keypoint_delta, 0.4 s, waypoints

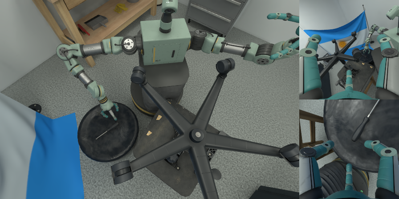R -258 985 339, 26 90 -36, -52 44 73, 86, tips 0 -50 146, 44 26 147, -44 25 146. L 458 313 399, -98 7 -21, -21 -7 97, 142, tips 0 82 147, 71 -41 147, -71 -41 147. Camera 1468, 1 90 43, 100 -2 0

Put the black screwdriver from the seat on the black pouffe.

done
